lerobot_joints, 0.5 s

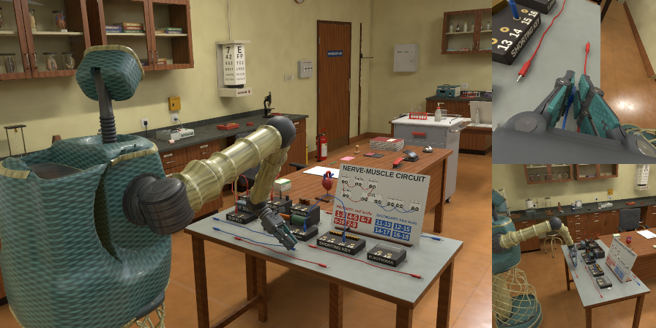R joints 107 3 34 90 -83 -88 -16, 748 -145 49, 1 -80 -61, -100 -1 -1, 10. Torso joints 679. Base. Camera -622 -1144 817, 72 65 -24, 66 -75 -4
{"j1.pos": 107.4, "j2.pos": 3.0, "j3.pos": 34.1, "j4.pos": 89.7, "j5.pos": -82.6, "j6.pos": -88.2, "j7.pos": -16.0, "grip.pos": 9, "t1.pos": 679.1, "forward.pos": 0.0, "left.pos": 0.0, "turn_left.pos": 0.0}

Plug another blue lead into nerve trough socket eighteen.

{"j1.pos": 113.3, "j2.pos": 17.4, "j3.pos": 36.4, "j4.pos": 95.7, "j5.pos": -79.1, "j6.pos": -82.9, "j7.pos": -15.6, "grip.pos": 0, "t1.pos": 680.5, "forward.pos": -0.1, "left.pos": 0.0, "turn_left.pos": 0.0}
